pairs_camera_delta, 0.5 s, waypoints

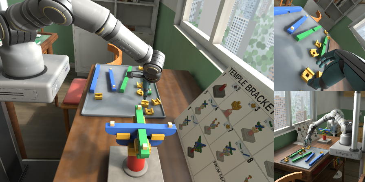R 37 13 817, -11 86 51, 13 -49 86, 41, tips 13 13 105, 20 66 105, 5 66 106. Base. Camera 493, 10 -86 -51

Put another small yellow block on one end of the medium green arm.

position x=+2 y=+24 z=+19 rotation rx=+0.4 ry=+0.0 rz=-0.7 grip=+1 thumb thumb_x=+0 thumb_y=+0 thumb_z=+0 index index_x=+0 index_y=+0 index_z=+0 middle middle_x=+0 middle_y=+0 middle_z=+0 | base forward=+0 left=+0 turn_left=+0.0
